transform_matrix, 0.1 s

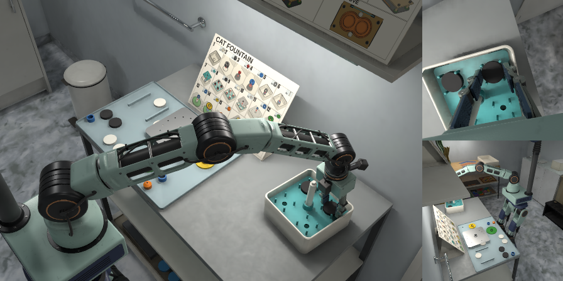R 669 -338 88, 17 -2 -98, -13 -99 0, 47. Base. Camera -137 -694 1205, 46 52 -72, 74 -67 -1
matrix: 0.975 -0.134 0.174 0.669 -0.133 -0.991 -0.020 -0.338 0.176 -0.004 -0.984 0.088; gripper: 0.047
base: 0.000 0.000 0.000

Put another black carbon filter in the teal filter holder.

matrix: 0.975 -0.134 0.175 0.669 -0.133 -0.991 -0.020 -0.338 0.176 -0.004 -0.984 0.084; gripper: 0.038
